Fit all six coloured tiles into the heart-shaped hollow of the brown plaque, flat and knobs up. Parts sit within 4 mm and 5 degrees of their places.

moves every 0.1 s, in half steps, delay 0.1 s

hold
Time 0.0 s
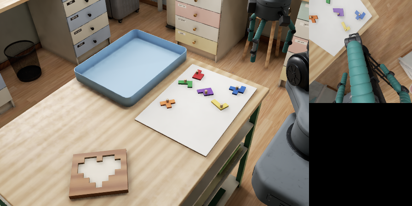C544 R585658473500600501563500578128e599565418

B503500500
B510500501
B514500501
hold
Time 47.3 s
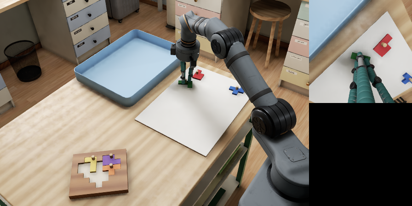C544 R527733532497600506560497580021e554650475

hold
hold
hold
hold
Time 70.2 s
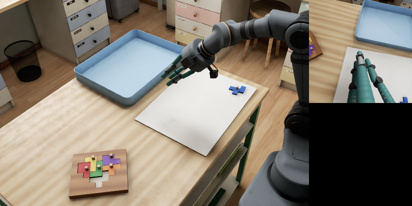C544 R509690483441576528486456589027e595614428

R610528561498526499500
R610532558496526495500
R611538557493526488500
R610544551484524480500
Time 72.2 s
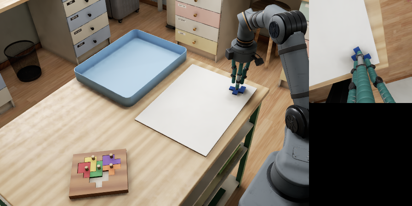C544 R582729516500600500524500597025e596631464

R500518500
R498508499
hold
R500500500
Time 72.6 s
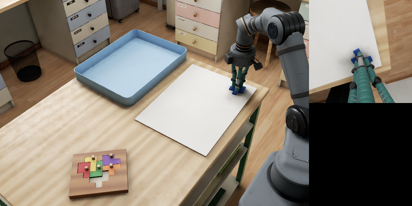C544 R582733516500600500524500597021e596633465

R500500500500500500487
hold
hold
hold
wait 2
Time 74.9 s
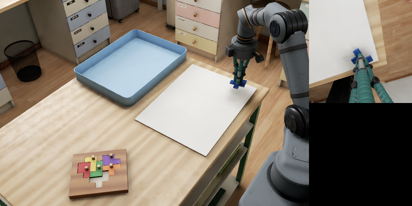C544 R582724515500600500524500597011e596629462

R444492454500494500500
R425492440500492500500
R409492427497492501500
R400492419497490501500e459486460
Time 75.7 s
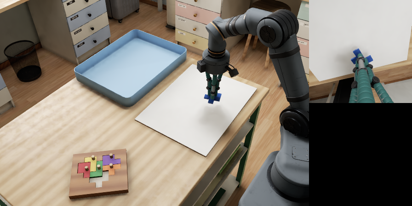C544 R548721488501600501512499599011e581622447

R398500418497486501500
R396500417499486502500
R396500417499486502500
R395502416499486502500
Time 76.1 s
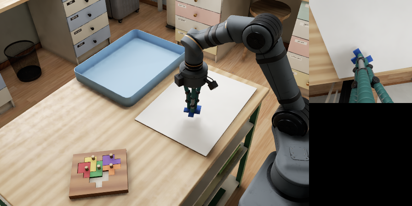C544 R525721471500600500502500600011e568622440

R395502419500486500500
R397502420500486500500
R398504418499486502500
R397504420499486502500
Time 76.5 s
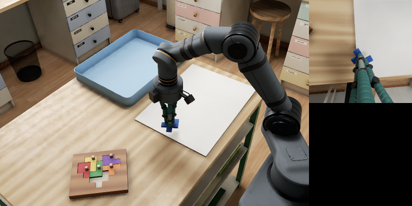C544 R502721452501600500492500600011e552624433

R397502420499488502500
R397504420499488502500e422532462
R396506417501486503500e418538457
R398506418501488503500e418540454
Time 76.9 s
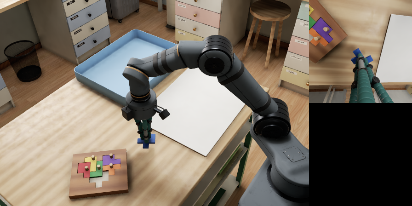C544 R480722435501600499482501598011e534630425

R397506420501488503500
R399508421501490503500
R402508423501490503500
R418508435501492503500
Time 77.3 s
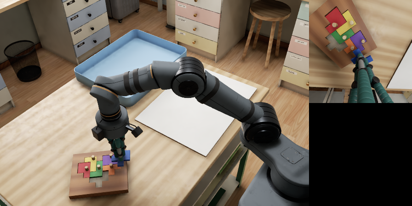C544 R457723417501600499473501596011e514639414

R434508448499494502500
R455506466
R472504480501498503500
R488500492
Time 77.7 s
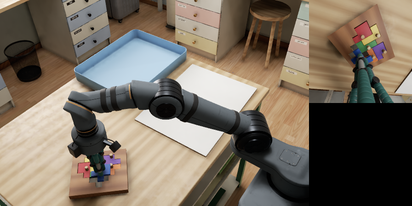C544 R443725405501600499469501595011e501648404

hold
hold
hold
hold
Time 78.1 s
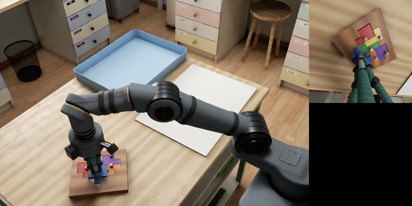C544 R441725404500600499468501595011e500648403

R500502500
R499506502
R499510502
R499512502
R500512500
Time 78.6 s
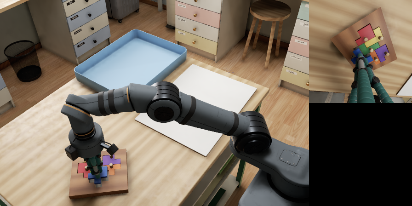C544 R441726404500600499468501595011e500649403

R501512498
R500512500500502500500
R500510500
R500508500
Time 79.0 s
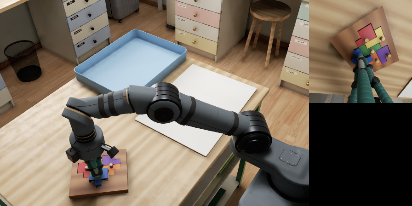C544 R441729404500600500469500595011e499650404

R502506501
hold
hold
hold
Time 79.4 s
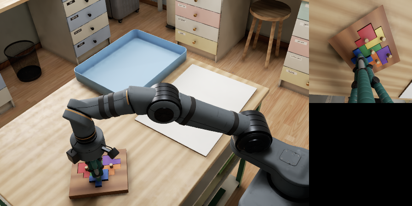C544 R441730404500600499469501595011e500650404

R498502499
R497502498
hold
hold
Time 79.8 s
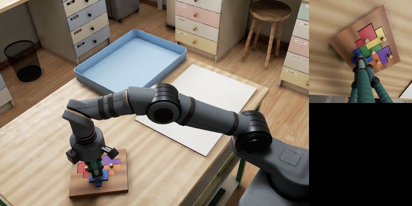C544 R441730404500600499469501595011e499651404

R502500501
hold
R502502501
R500504500
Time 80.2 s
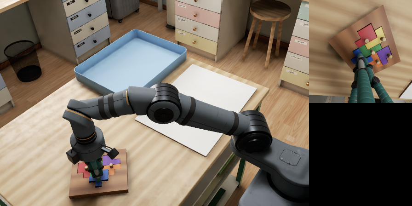C544 R441730404500600499469501595011e499650404

R500508500
R500508500
R500506500
hold
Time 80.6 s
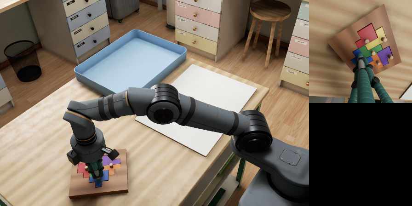C544 R441732404500600499469501595011e499651404

hold
R500502500500500500510
hold
R500500500
hold
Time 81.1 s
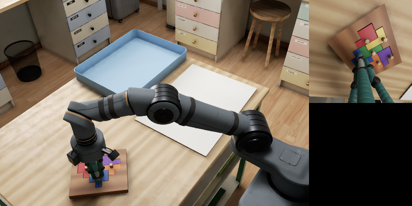C544 R441732404500600499469500595019e499651404

hold
hold
R500492500500500500506
R500484500
R501468498501500503500
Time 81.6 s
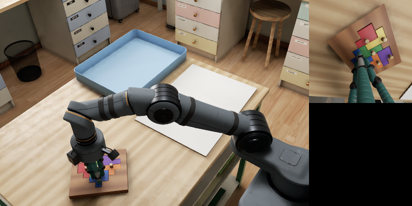C544 R441731404500600499469501595021e499651404

R503454499502500511540
R504444500507500530540
R508436503510500547540e617406511
R513432501511500557540e636408511
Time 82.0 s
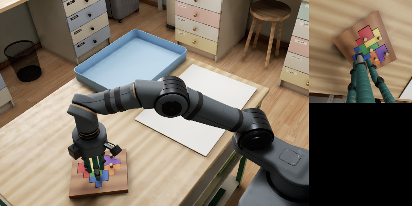C544 R441723404489599502469494595037e508643405

R514434497513500561500
R517442496512500552500
R516448494506498542500
R512464493503498528500
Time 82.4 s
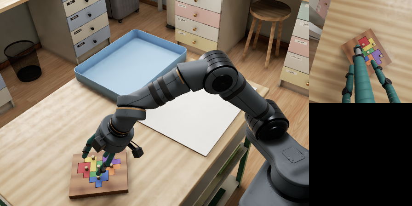C544 R444708404449585512477473593073e536627407

R509480494502500515500
R503490495
R501498498499500502500
R499500502500500500500
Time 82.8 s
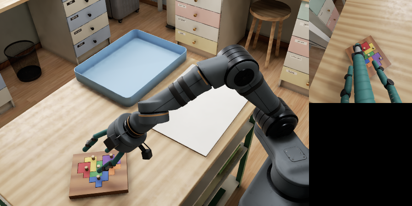C544 R446703403437576513480468593077e546624407

hold
R498500499
hold
hold
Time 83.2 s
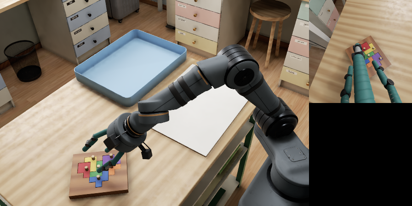C544 R446703403437576513480468593077e546624407

hold
hold
hold
hold
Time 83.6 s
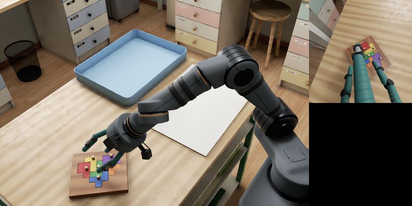C544 R446703403437576513480468593077e545624407

hold
hold
hold
hold
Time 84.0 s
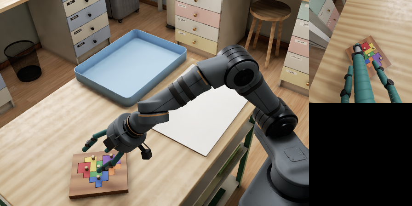C544 R446703403437576513480468593077e545624407

done
